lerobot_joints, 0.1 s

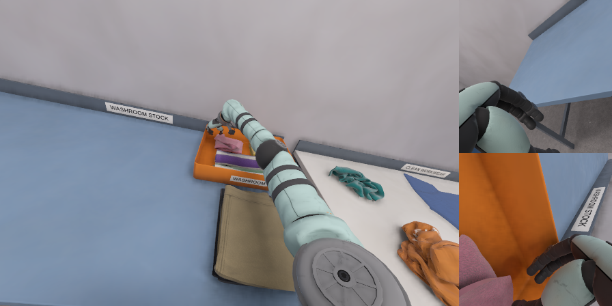R joints 82 65 -44 32 100 -66 -51, 717 -573 866, 20 -53 -82, 78 59 -19, 31, tips 12 18 104, 18 61 105, 3 62 105. L joints 92 121 -62 122 107 -59 49, 500 401 1013, 18 0 -98, -98 1 -18, 36, tips 13 -15 105, 17 -63 105, 3 -63 105. Torso joints 126. Base. Head -46 23. Camera 215 -66 1246, 50 -66 -56, -68 -70 21
{"right_j1.pos": 82.3, "right_j2.pos": 64.8, "right_j3.pos": -44.1, "right_j4.pos": 32.2, "right_j5.pos": 100.0, "right_j6.pos": -66.3, "right_j7.pos": -51.5, "right_grip.pos": 39, "right_thumb_x.pos": 12.4, "right_thumb_y.pos": 17.6, "right_thumb_z.pos": 104.1, "right_index_x.pos": 17.7, "right_index_y.pos": 61.2, "right_index_z.pos": 105.3, "right_middle_x.pos": 3.2, "right_middle_y.pos": 61.6, "right_middle_z.pos": 105.3, "left_j1.pos": 91.5, "left_j2.pos": 121.4, "left_j3.pos": -62.2, "left_j4.pos": 121.7, "left_j5.pos": 107.4, "left_j6.pos": -59.3, "left_j7.pos": 49.2, "left_grip.pos": 44, "left_thumb_x.pos": 12.6, "left_thumb_y.pos": -15.3, "left_thumb_z.pos": 104.6, "left_index_x.pos": 17.4, "left_index_y.pos": -63.4, "left_index_z.pos": 105.3, "left_middle_x.pos": 3.4, "left_middle_y.pos": -63.4, "left_middle_z.pos": 105.4, "t1.pos": 125.7, "forward.pos": 0.0, "left.pos": 0.0, "turn_left.pos": 0.0, "pan.pos": -45.7, "tilt.pos": 23.0}

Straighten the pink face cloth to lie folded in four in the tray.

{"right_j1.pos": 81.2, "right_j2.pos": 64.6, "right_j3.pos": -45.2, "right_j4.pos": 33.5, "right_j5.pos": 97.9, "right_j6.pos": -64.4, "right_j7.pos": -51.6, "right_grip.pos": 38, "right_thumb_x.pos": 12.6, "right_thumb_y.pos": 17.4, "right_thumb_z.pos": 104.1, "right_index_x.pos": 17.8, "right_index_y.pos": 61.0, "right_index_z.pos": 104.8, "right_middle_x.pos": 3.2, "right_middle_y.pos": 61.9, "right_middle_z.pos": 104.9, "left_j1.pos": 91.5, "left_j2.pos": 121.4, "left_j3.pos": -62.2, "left_j4.pos": 121.7, "left_j5.pos": 107.4, "left_j6.pos": -59.3, "left_j7.pos": 49.2, "left_grip.pos": 45, "left_thumb_x.pos": 12.7, "left_thumb_y.pos": -15.0, "left_thumb_z.pos": 105.1, "left_index_x.pos": 17.3, "left_index_y.pos": -63.7, "left_index_z.pos": 105.4, "left_middle_x.pos": 3.4, "left_middle_y.pos": -63.3, "left_middle_z.pos": 105.5, "t1.pos": 125.7, "forward.pos": 0.0, "left.pos": 0.0, "turn_left.pos": 0.0, "pan.pos": -45.7, "tilt.pos": 23.0}
